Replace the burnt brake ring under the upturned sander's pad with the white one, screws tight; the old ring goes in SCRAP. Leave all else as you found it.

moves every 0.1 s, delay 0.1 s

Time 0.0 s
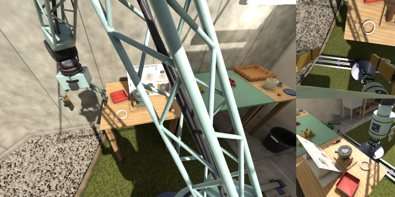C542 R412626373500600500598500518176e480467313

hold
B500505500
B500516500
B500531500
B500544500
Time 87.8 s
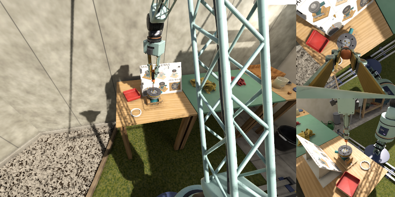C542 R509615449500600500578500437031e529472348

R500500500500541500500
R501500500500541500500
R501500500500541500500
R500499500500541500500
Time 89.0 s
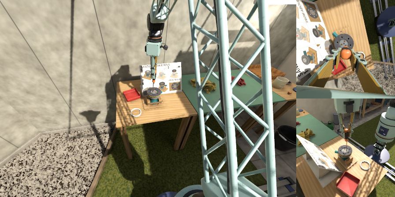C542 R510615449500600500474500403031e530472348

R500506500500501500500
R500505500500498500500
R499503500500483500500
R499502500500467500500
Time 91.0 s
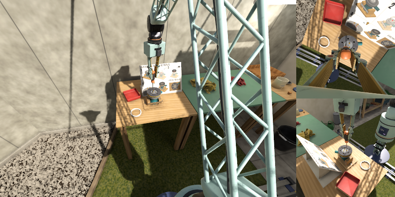C542 R509617448499600500581501558031e529472349

R499502499501459499500
R501502499501458500500
R501502500500458500500
R500502502499459500500
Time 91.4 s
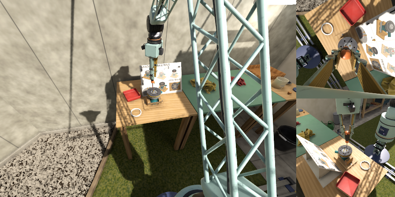C542 R509617448500600500533500595031e529472349

R499502501500459499500
R501502500501458500500
R500502500501458500500
R500502500501458500500
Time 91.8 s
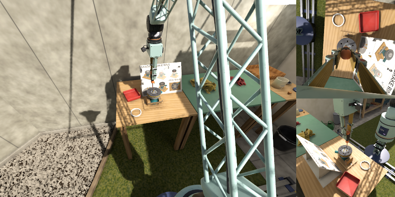C542 R509617448500600500473500596031e529472349

R500502500501459500500
R500502500501459500500
R499502501500458500500
R499502502500458500500
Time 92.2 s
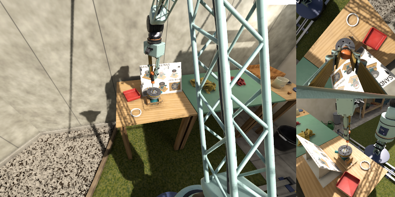C542 R509617448500600500422500563031e529472349

R501502500501459501500
R500501500501462501500
R500497500501477501500
R499493501500496500500
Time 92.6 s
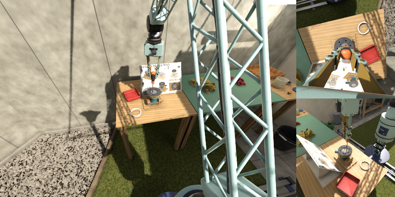C542 R509617448500600500401501512031e529472349

R500492500501517501500
R500496500501533501500
R500500500500540500500
R500500499500541500500
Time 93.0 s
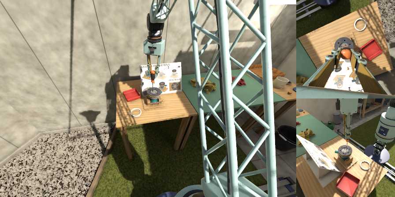C542 R509615448500600500409500542031e530471348

R500500499500541500500
R500500500500541500500
R499499500500540500500
R500500501499541500500
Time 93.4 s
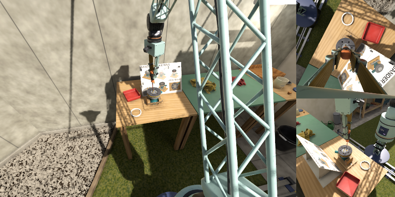C542 R509615448500600500449500586031e530471347

R500500499500541500500
R499500500500541500500
R499499500500540500500
R500499501500540500500
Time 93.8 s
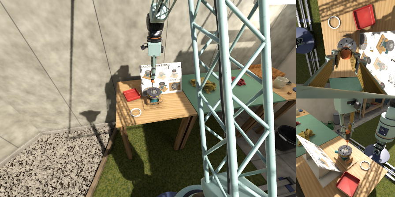C542 R509615448500600500508500600031e529471348

R500500500500541500500
R500500500500542500500
R500500501500541500500
R500500501500541500500
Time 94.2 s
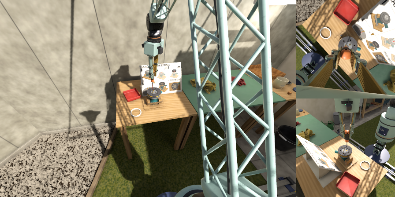C542 R509615448500600500564500577031e529471348

R500500500500541500500
R500500500500541500500
R500500501500541500500
R500499501500541500500
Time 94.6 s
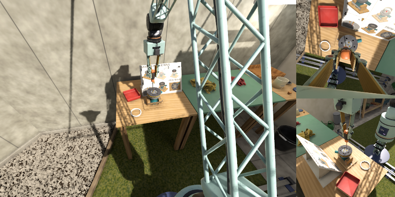C542 R509615448500600500596500526031e529471348

R500500500500541500500
R500500500500541500500
R500500500500541500500
R501500500500541500500
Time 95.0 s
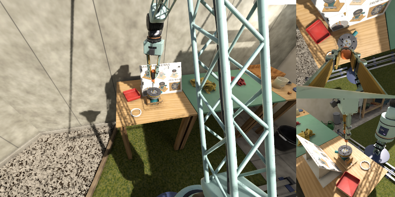C542 R509615449500600500594500466031e529471348

R501500500500541500500
R500500500500541500500
R500500500500541500500
R501500500500541500500
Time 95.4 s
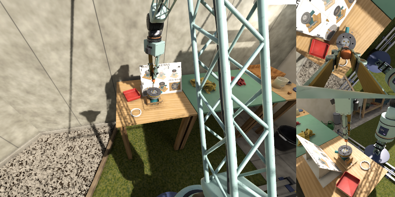C542 R509615449500600500557500418031e529472348

R501499500500541500500
R500499500500541500500
R500500500500541500500
R501500500500535500500
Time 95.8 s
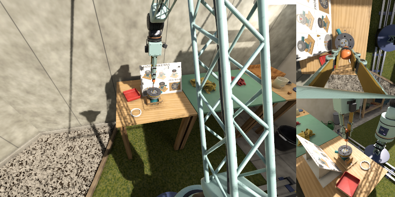C542 R509615449500600500500500400031e530472348

R501500500500520500500
hold
R500500498501501500500
hold
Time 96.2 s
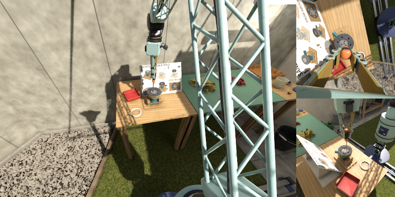C542 R510615449500600500474500403031e530472348

hold
R500502501
R500506501499500500500
R500507501
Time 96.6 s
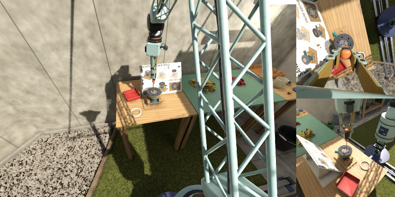C542 R510615448500600500474500403031e530471348

R500505500500498500500
R499503500500483500500
R499502500500468500500
R499502500500460500500
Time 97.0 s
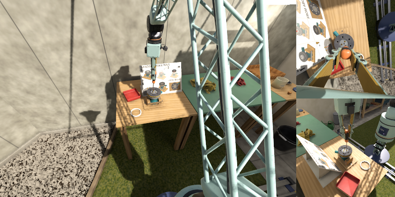C542 R510617449500600500490500400031e529472349

R500502500500458501500
R500502499500458501500
R499502500499459500500
R499502499500459500500
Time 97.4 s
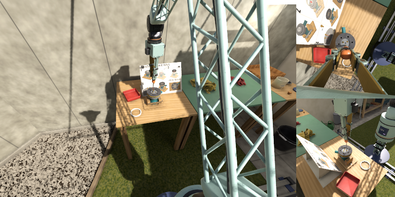C542 R510617448500600500549500413031e529472349

R499502500499458500500
R501502500499459501500
R501502500499459501500
R500502499500459500500
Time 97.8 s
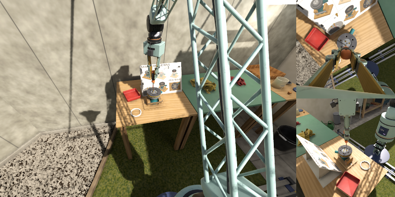C542 R510617448500600500590500456031e529472349

R498502499500459499500
R499502499500458499500
R500502500499458500500
R502502501499459501500
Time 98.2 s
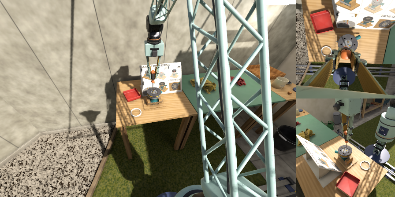C542 R509617448501600501599499517031e529472348

R500502501499459500500
R500502500500459500500
R499502499501459499500
R501502499501459500500
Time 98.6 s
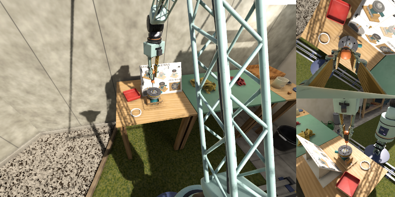C542 R509617448500600500572500570031e530472349

R500502500500458500500
R500502502499458500500
R500502500500459500500
R500502499501459500500
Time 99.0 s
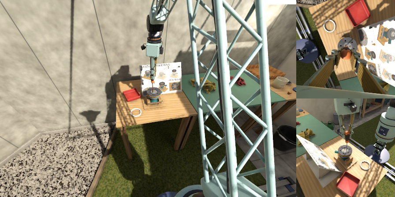C542 R509617448500600499518501598031e529472349

R500502499501459500500
R500502501500459500500
R500502501500458500500
R500502499501459500500
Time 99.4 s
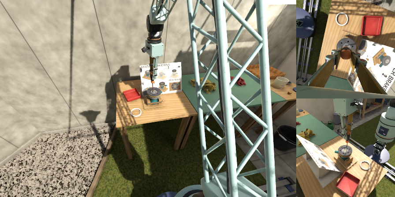C542 R509617448500600499458501591031e529472349

R500502500501459500500
R500502501500459500500
R500502501500459500500
R501502502500459501500
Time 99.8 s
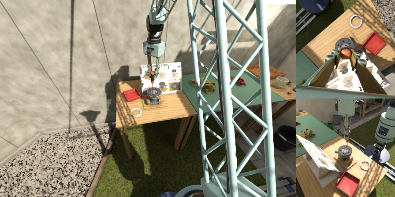C542 R509617448500600499414501550031e529472349

R501501500501462501500
R499497501500477500500
R499493500501496500500
R499493500501518500500
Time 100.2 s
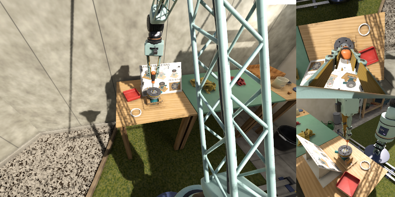C542 R509616448500600500400500510031e530472349

R500497500500534500500
R499499500500540500500
R500500500500541500500
R501499499500541500500
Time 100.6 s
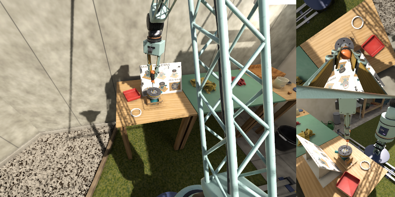C542 R509615448500600500416500555031e529471348

R500500500500541500500
R499500500500540500500
R499500500500541500500
R500499500500541500500
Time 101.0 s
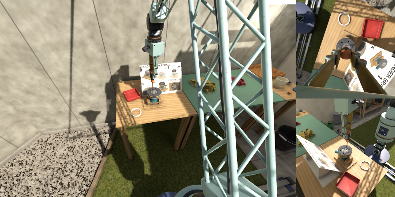C542 R509615448500600500463500593031e530471348

R500499500500541500500
R500500500500541500500
R500500500500541500500
R499500501500541500500
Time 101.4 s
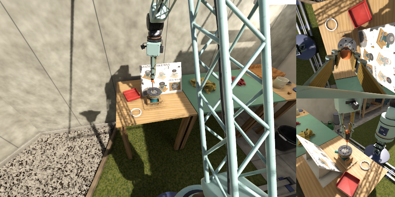C542 R509615448500600500523500597031e529471348

R499499501500540500500
R500500500500541500500
R501500500500541500500
R500500501500541500500
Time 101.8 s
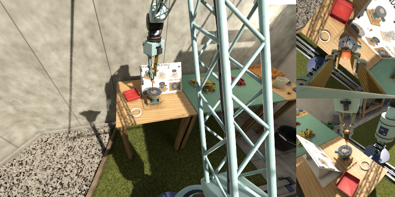C542 R509615448500600500575500566031e529471348

R500500501500541500500
R500500500500541500500
R500500500500541500500
R500499500500541500500
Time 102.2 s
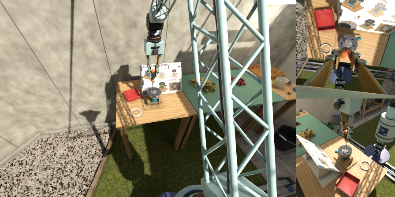C542 R509615448500600500599500511031e529471348

R501500500500541500500
R501500500500541500500
R502500500500541501500
R500500500500541500500
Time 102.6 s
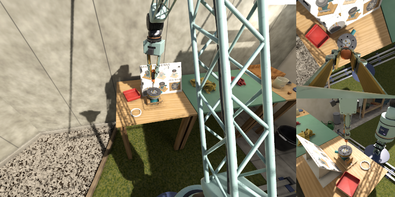C542 R509615449500600500588500452031e529471348

R500499500500541500500
R500500500500541500500
R501500500500541500500
R500500500500541500500
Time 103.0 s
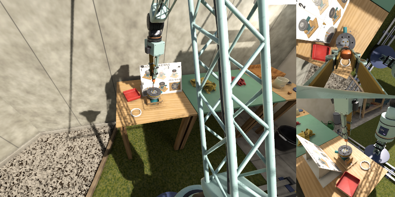C542 R510615449500600500544500410031e530471348

R500500500500541500500
R501500499500541500500
R501499499500536500500
R500499500500520500500
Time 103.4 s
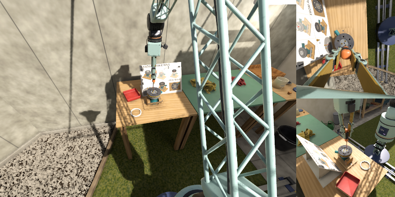C542 R510615448500600500485500401031e530471348

R500499500500506500500
R500500500
hold
R500501500
R500504500500501500500
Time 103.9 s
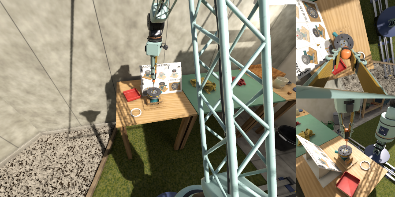C542 R510615448500600500474500403031e530471348

R500506500
R500506500
R500504500500495500500
R499503499500480500500
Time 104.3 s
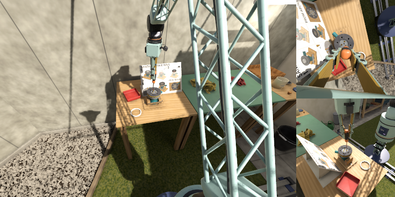C542 R510617448500600500474500403031e530472349

R499502499500465500500
R499502499500459500500
R499502501499459500500
R499502501499458500500
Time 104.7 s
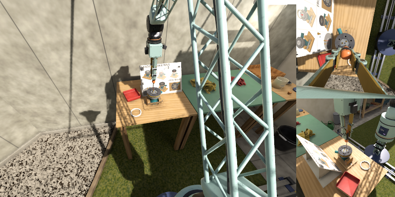C542 R509617448500600501523501403031e529471348

R500502501499458501500
R501502499500458501500
R501502499500459501500
R499502499500459500500
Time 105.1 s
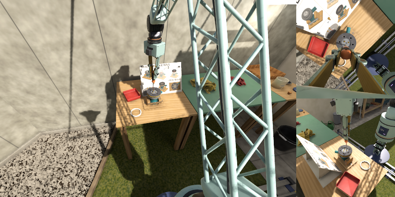C542 R510616448500600500575500434031e529472349

R498502499500458499500
R498502500499458499500
R500502499500458500500
R501502500499458501500
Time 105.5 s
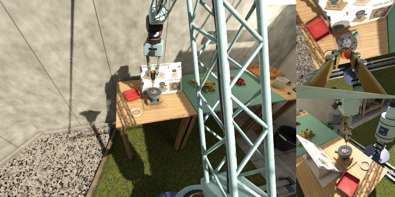C542 R509616448501600500599499488031e529472349

R502502500499458501500
R501502499500459500500
R499502500500459499500
R499502500500459499500
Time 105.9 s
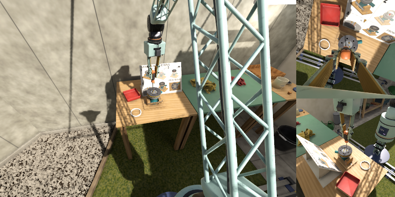C542 R509616448499600500588500548031e530472349

R499502501499458499500
R500502500500458500500
R502502499501459501500
R501502500500459500500
